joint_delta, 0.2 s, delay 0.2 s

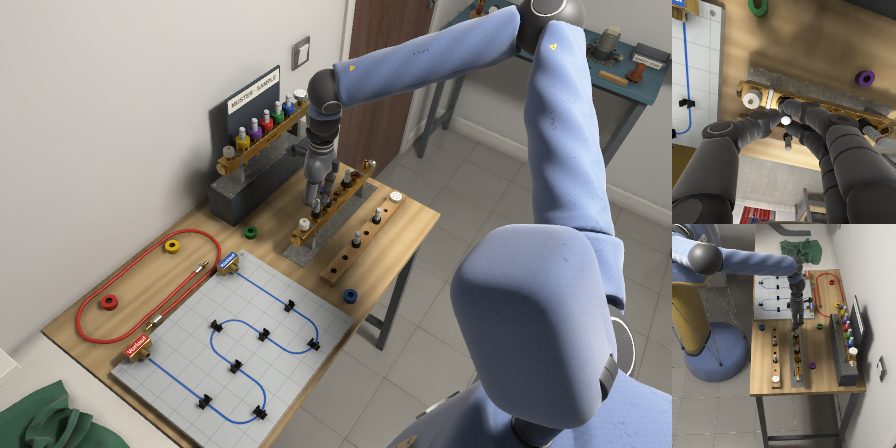R joints 127 41 -141 108 -59 19 -146, 745 -342 165, -1 0 -100, 44 -90 0, 3, tips 0 -15 176, 15 8 177, -15 12 178. Torso joints 735. Camera 85 301 1118, 45 -49 -75, -67 -74 9

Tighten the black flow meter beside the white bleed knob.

R473519547493459484924497t500510496i500494497m500490496
